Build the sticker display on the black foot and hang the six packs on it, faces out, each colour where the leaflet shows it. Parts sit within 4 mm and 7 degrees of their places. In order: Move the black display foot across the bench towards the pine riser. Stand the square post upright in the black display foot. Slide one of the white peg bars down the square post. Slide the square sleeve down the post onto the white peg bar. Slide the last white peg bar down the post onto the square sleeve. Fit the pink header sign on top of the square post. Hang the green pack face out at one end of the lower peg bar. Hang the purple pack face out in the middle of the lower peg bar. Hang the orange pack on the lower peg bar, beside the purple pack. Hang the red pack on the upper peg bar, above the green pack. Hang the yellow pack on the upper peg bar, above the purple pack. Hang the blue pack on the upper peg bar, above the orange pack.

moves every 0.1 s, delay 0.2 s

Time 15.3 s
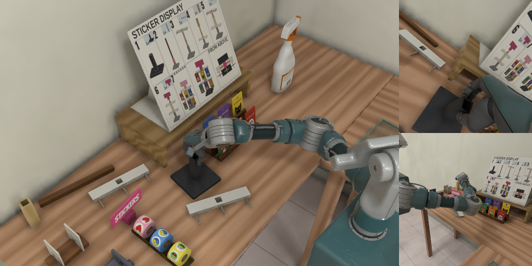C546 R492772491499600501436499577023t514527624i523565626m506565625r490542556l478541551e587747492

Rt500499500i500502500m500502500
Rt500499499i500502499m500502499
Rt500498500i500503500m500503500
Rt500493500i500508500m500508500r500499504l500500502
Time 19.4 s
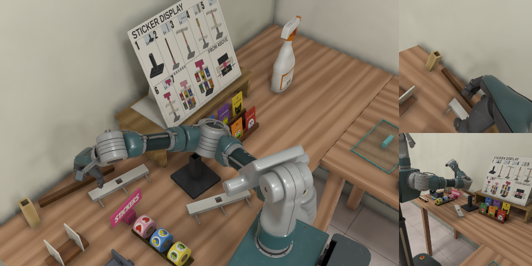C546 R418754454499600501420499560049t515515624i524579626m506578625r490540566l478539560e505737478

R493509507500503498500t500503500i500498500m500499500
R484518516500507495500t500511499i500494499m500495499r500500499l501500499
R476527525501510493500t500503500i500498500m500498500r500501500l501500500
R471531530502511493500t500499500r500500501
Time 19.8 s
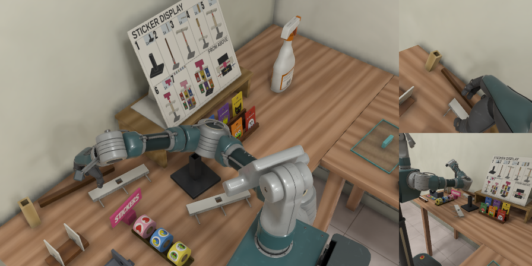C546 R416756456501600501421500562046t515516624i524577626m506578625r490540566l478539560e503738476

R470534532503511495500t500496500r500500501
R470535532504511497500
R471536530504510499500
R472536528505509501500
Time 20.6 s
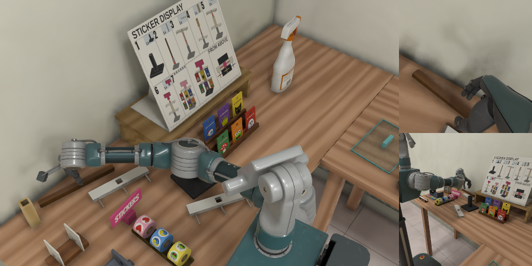C546 R394782479511599505440502580043t515518624i524576626m506576625r490540566l479539560e488740460

hold
hold
hold
hold
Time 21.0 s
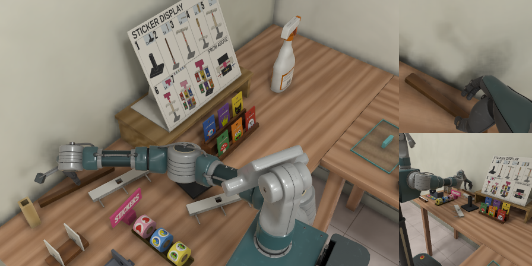C546 R392785482510599507442499581043t515518624i524576626m506576625r490540566l479539560e486741457

hold
R502499497
hold
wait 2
R500511499t500505500i500494499m500495500
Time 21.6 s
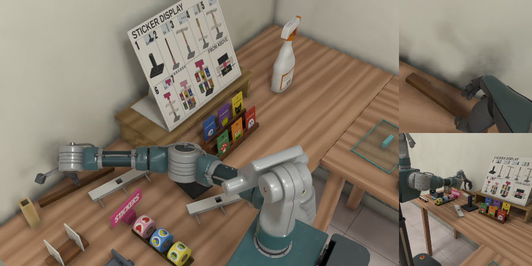C546 R392785481509599508442499581043t515518624i524576626m506576625r490540566l479539560e487741457

R500522499
R500526498500501500500i500494500
R500520498t500504500m500497500
R501512498t500503500i500499500r500500499e499502496
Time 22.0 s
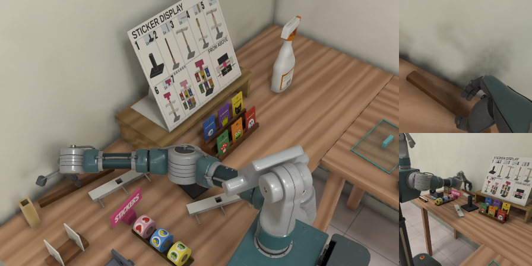C546 R392791481510599507442500581035t515522624i524571625m506571625r490540566l479539560e486744456

Rt501514497i499494498m500493498r500500497l500500498
Rt500501500i500499500m500499500r500500499l500499500
Rt500508498i500495499m500496499r500500499l500500499
Rt499494501i501503501m500503501r500500502l500500501
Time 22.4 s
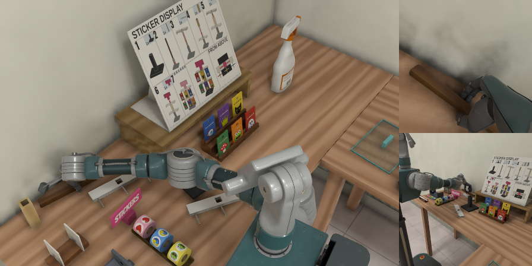C546 R392795481509599508442499582022t516530623i523566624m506567624r490540565l479539559e486744455

Rt499498501i500499501m500499501
Rt500500502i500498501m500497501
Ri500496500
Rt500504500i500494500m500495500
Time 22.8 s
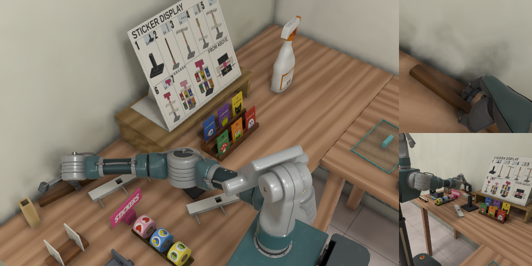C546 R392795481509599507443499582025t515527624i524567626m506567625r490540566l479539559e486744455

Rt500506500i500494500m500495500
Rm500495500
Rt500502499i500498499m500499499
Rt501507497i499496498m500497498r500500499l500500499
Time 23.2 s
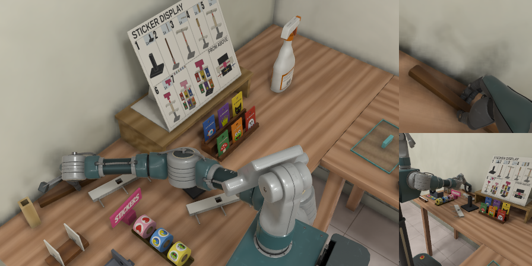C546 R392795481509599507442499582017t515530625i524562626m506562626r490540566l479539559e486744455

Rt501513496i499494498m500495497r500500497l500500497
Rt501516495i499493498m500494497l501500497
R501497498r500500497
R503486498499500501500i499492498m500493498r500500497l501501498
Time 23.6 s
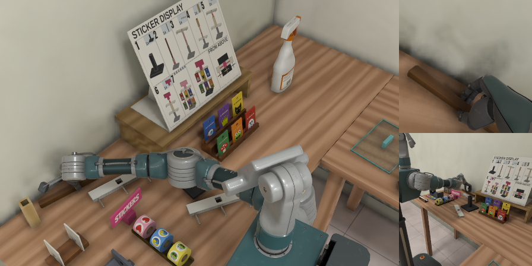C546 R392795481509599507442499582015t515531624i524561626m506561625r490540564l479539558e486744455

R505473498497500502500l500500498
R514462498492501504500i498492497m500493497r500500497l500500498
R523457496486502505500t502514496r500500497l500500498
R529454496483502506500
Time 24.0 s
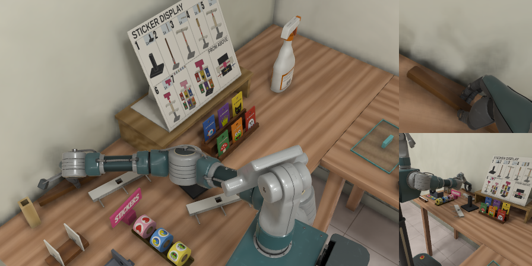C546 R393790481508600506443500582014t515532624i524560626m506561626r490540562l479540555e488743458

R532453495482502507500r500501497l500501498e531494532
R534454495482503508500e533496530
R536454495482504509500e534499527
R538456496483504510500r500501499l500501499e536501525
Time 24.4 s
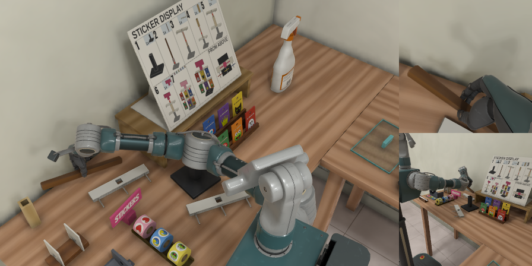C546 R403773479500599484444513582014t515532624i523560625m507561625r490540559l479540553e499741472

R540457497484504511500e538503523
R542459499485504512500
R543460500486504512500r499501499l500501499
R544462501487504512500
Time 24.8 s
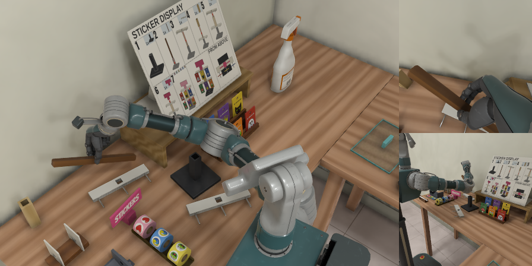C546 R418754478485591463446524581014t515532624i523560625m507561625r490541557l478541552e514741483

R546464501487504513500
R547466503488504514500
R549468505490504515500
R550470507491504516500
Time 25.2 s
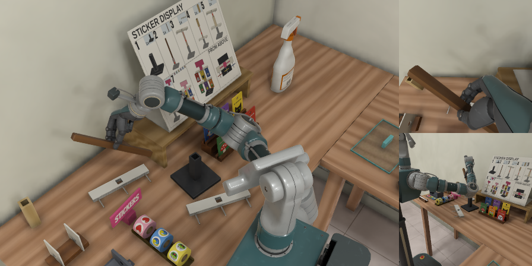C546 R435739478467579448446529579014t515532624i523560625m507561625r490542556l478542551e531744490

R551473509491503516500
R552477511492503516500
R552481513494502516500e582492492
R544487511495501515500e574490487
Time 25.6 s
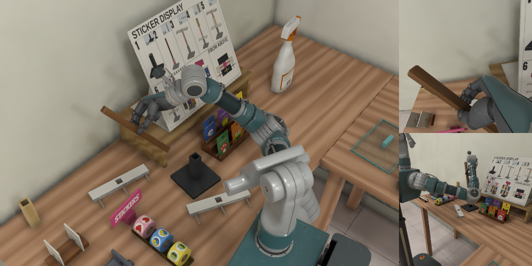C546 R454726481448562441444527578014t515532624i523560625m507561625r490542556l478542551e554747493

R534492508497501512500e548505485
R527496507497501510500e522528484
R529500509497500512500e509548479
R539506514497500515500e503565469
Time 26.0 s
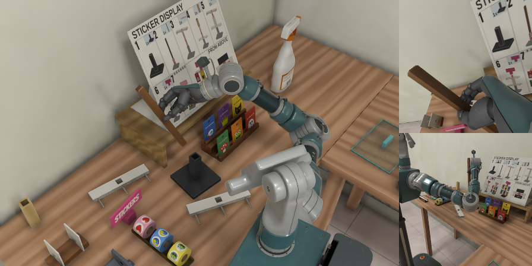C546 R472720487436546439441521578014t515532624i523560625m507561625r490542556l478542551e582746489

R547515516498500517500
R547523514498499519500
R540528510498499518500
R529527506499499514500
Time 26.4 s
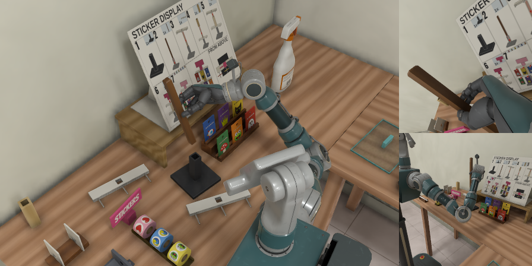C546 R486721492428530437438512577014t515532624i523560625m507561625r490542556l478542551e584769478

R518520502500499510500
R508511500
hold
hold
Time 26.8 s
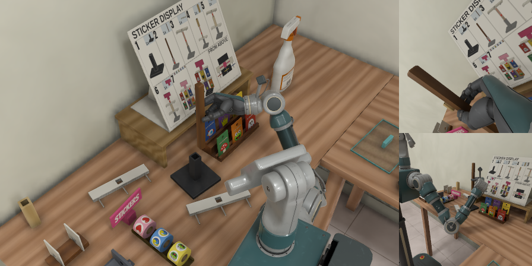C546 R499731496424513436436500576014t515532624i523560625m507561625r490542556l478542551e582788462

hold
hold
R493500491499499500500
R487502485
R486505485499499500500
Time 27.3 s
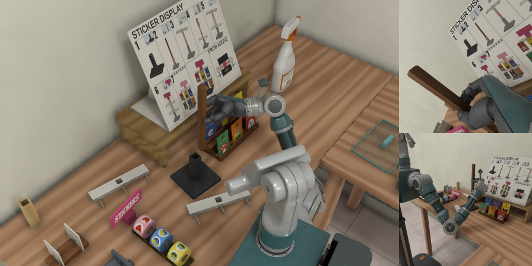C546 R499732496424512436435500576014t515532624i523560625m507561625r490542556l478542551e582789460

R490507490
R494507495
R496506497i499493498m499494498r500501500
R499506498
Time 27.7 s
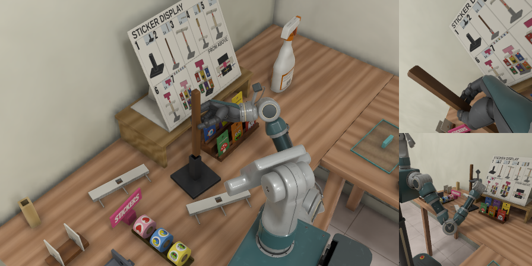C546 R495734491425511434434501575014t515532624i523560625m507561625r490542556l478542551e581791459

R500506498
R501504498
hold
hold
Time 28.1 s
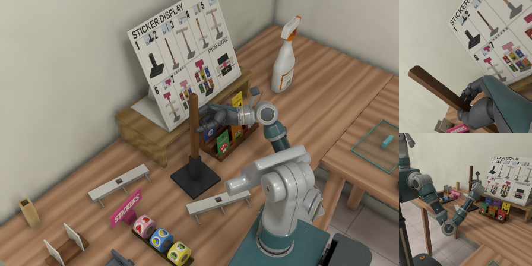C546 R494737491425511435434501575014t515532624i524561626m506561625r490543556l478542551e580792456

hold
R500510499
R500522499500501500500
R500532498
R501535498
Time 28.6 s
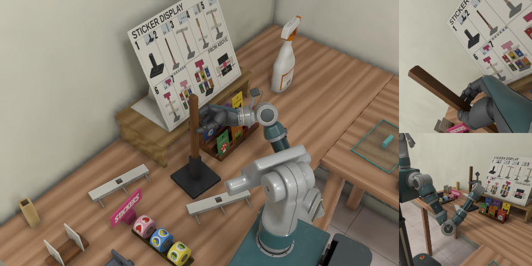C546 R494740491425511435434501575014t515532624i524561626m506561625r490543556l478542551e580794454

R500537498
R500535499
R500527499
R501518499
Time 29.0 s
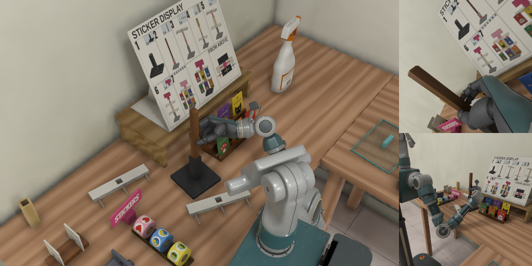C546 R494755491425511435435501576014t515532624i524561626m506561625r490543556l478542551e581799444

R500508498500500500500
hold
hold
hold
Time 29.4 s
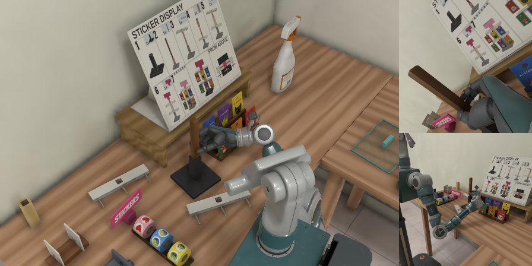C546 R494761491425511435435501576014t515532624i524561626m506561625r490543556l478542551e580800441

hold
hold
R500499499
hold
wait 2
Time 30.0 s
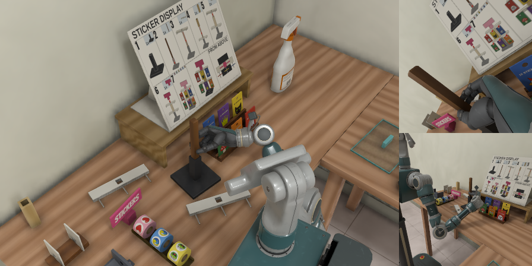C546 R494761491425511435435501576014t515532624i524561626m506561625r490543556l478542551e581800441

R500500499t501507498i500496499m500497499
R500501499t500501500i500499500m500499500
Rt500499500i500501500m500501500
Rt500499500i500502500m500502500
Rt500498500i500503500m500503500
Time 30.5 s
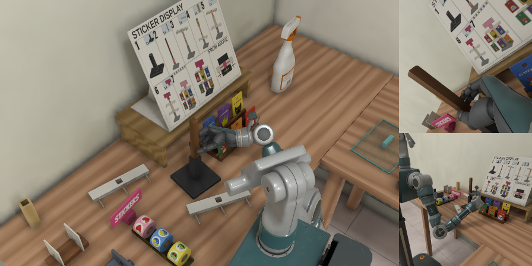C546 R494761491425511435435501576016t515530625i524561626m506562626r490543556l478542551e580800441

Rt500498500i500503500m500503500
Rt500492500i500509500m500508500r500499502l500498503
Rt500492500i500509500m500508500r500498506l500499503
Rm500507500r500499505l500499503
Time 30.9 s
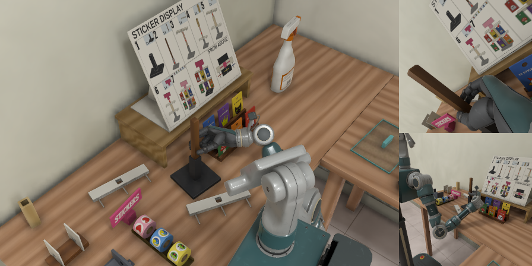C546 R494762491425511435435501576024t515527625i524566626m506566625r490543556l478542551e580800441

Rr500499503l501499505
Rr500500502
Rr500500502l501499504
Rr500500502l501499503
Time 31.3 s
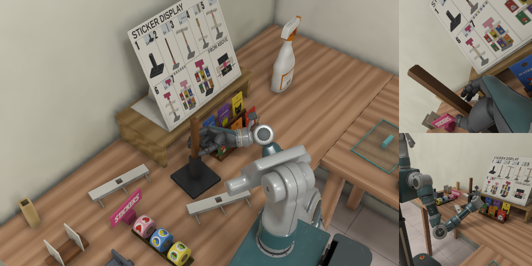C546 R494762491425511435435501576037t515521625i524573626m506573626r490541561l478540556e580800441

Rr500500502
Rr500500502l500500501
R507498504r500500502
R516497512
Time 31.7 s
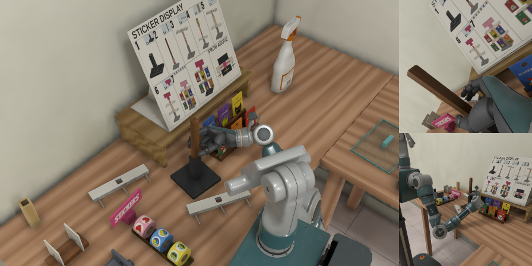C546 R494762491425511435435501576037t515521625i524573626m506573626r490541564l479539560e580800441

R522495514r500499501
R523492510
R523486498
R523479486
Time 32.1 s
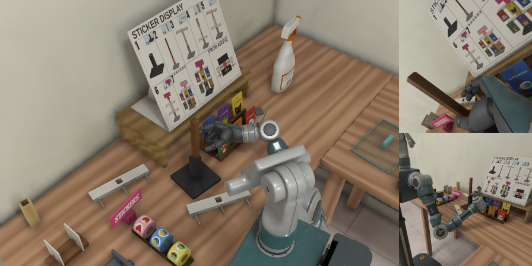C546 R501760497425511435435501576037t515521625i524573626m506573626r490540566l478539560e583798444

R521477480
R518479482
R511487489
R505494495
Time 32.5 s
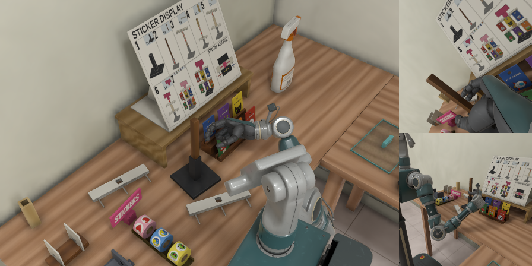C546 R509753492425511435435501576037t515521625i524573626m506573626r490540566l478539560e587797442

hold
hold
hold
hold
hold
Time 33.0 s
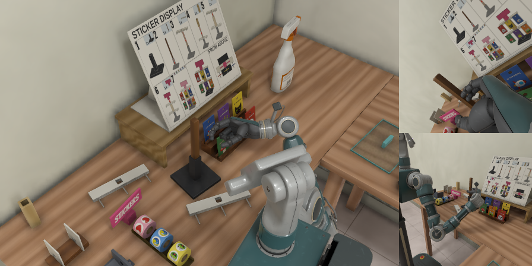C546 R511750490425511435435501576037t515521625i524573626m506573626r490540566l478539560e589797442

R500495499e497497501
R500488499e497490501
R499481498e498482501
R499475498e500477502
R500472498e501475504
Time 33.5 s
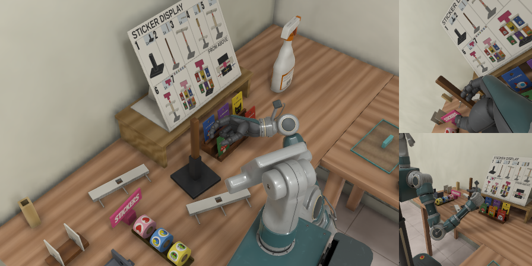C546 R511747490425511435435501576037t515521625i524573626m506573626r490540566l478539560e588795442

R500474499e501476503
R500476499e500477502
R500477499e499478501
R500478499e500478500
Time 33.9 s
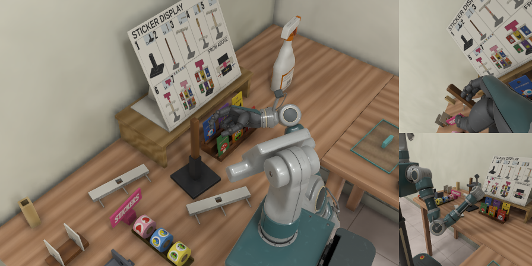C546 R511735490425511435435501576037t515521625i524573626m506573626r490540566l478539560e589783443

R500479498e500478500
R500480498e500479499
R500479498e499479500
R500478499e500478501
